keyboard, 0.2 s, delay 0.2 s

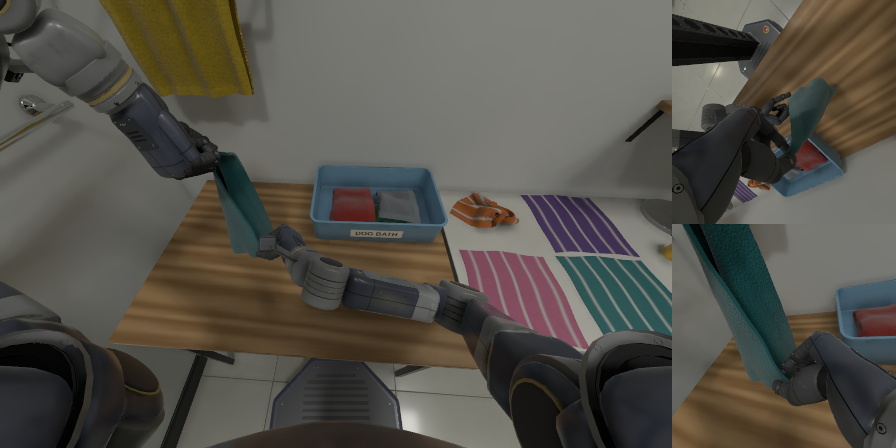R -175 461 281, -78 62 9, 11 0 99, 0, tips 15 37 125, 16 55 126, 7 43 74, -10 40 66, -21 39 59. L -208 227 327, 30 59 75, -8 -76 64, 0, tips 19 -38 123, 16 -54 124, 7 -45 63, -10 -43 56, -22 -41 51. Base. Head 0 52. Camera 615, 0 79 61, 100 0 0

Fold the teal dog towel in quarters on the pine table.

R> thumb 0 5 0 index 0 -2 -1
